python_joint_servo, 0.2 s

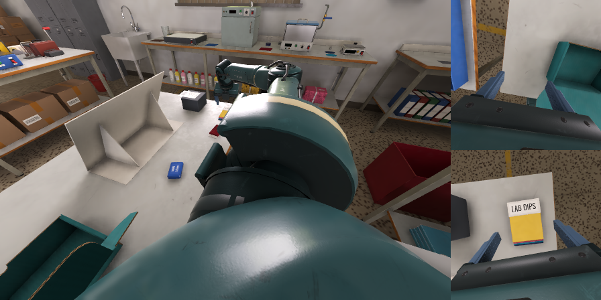R joints 113 95 -120 62 -108 69 55, 293 -797 889, 3 -39 -92, -99 -13 2, 110. L joints 100 61 -85 108 -81 101 47, 427 289 1019, 1 0 -100, 0 -100 0, 85. Torso joints 357. Base. Head -71 45. Camera 56 -77 1287, 24 -67 -71, -94 -33 0
right.servo_j([1.967, 1.654, -2.099, 1.081, -1.876, 1.206, 0.951])
right.gripper.move(0.110)
left.servo_j([1.745, 1.071, -1.480, 1.877, -1.417, 1.771, 0.822])
left.gripper.move(0.085)
torso.move(0.357)
base.move(0.000, 0.000, 0.000)
head.move(-1.231, 0.786)

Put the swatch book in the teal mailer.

right.servo_j([1.930, 1.607, -2.132, 0.975, -1.826, 1.141, 0.962])
left.servo_j([1.745, 1.072, -1.480, 1.878, -1.417, 1.771, 0.821])
